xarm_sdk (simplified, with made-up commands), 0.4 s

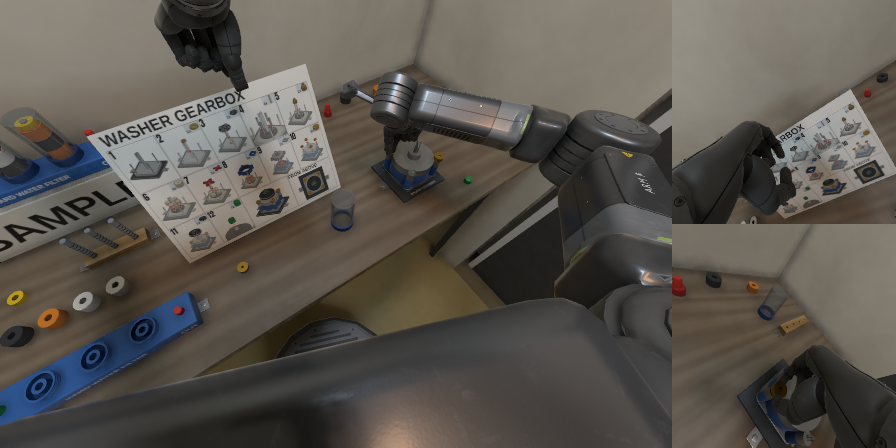R 530 -264 93, 0 0 -100, 69 -73 0, 9, tips 16 31 124, 15 64 126, 7 45 63, -10 43 56, -22 41 51. L 458 57 343, 0 -1 -100, -91 -42 0, 6, tips 17 -32 106, 18 -62 108, 6 -44 75, -10 -40 66, -22 -39 59. Base. Head -12 59. Camera 73 -15 566, 48 -11 -87, -21 -98 1
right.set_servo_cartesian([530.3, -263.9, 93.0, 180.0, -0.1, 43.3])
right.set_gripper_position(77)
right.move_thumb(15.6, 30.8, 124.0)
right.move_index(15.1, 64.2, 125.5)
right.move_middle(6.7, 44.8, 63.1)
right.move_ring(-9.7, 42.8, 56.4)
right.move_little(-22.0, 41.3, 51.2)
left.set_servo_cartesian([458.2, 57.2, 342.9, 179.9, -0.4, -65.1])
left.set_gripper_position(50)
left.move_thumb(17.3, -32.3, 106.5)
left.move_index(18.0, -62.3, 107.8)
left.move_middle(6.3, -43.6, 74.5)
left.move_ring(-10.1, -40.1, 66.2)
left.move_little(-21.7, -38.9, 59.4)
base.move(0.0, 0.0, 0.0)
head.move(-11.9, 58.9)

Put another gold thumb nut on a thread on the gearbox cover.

right.set_servo_cartesian([529.4, -264.6, 93.4, 180.0, 0.1, 43.4])
right.set_gripper_position(91)
right.move_thumb(15.8, 29.3, 124.1)
right.move_index(15.1, 65.1, 125.5)
right.move_middle(6.6, 44.6, 63.3)
right.move_ring(-9.8, 43.0, 56.3)
right.move_little(-21.4, 41.4, 51.8)
left.set_servo_cartesian([457.7, 56.9, 343.2, 179.9, -0.4, -65.1])
left.move_thumb(17.3, -32.1, 106.6)
left.move_index(18.0, -62.4, 107.8)
left.move_middle(6.3, -43.3, 74.1)
left.move_ring(-10.1, -40.2, 66.4)
left.move_little(-20.8, -38.8, 59.3)
base.move(-0.2, -0.1, 0.0)
